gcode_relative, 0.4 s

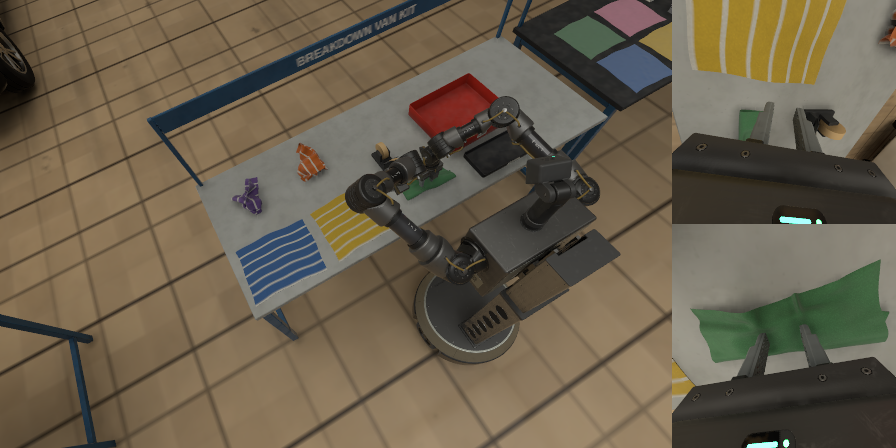R 505 12 28, 0 0 -100, 3 -100 0, 44. L 514 207 146, 38 1 -93, 93 1 38, 28. Base. Camera -134 696 1407, 43 -15 -89, -48 -87 -9

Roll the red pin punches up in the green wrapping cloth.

T1 G91 G1 X12.9 Y0.6 Z0.0
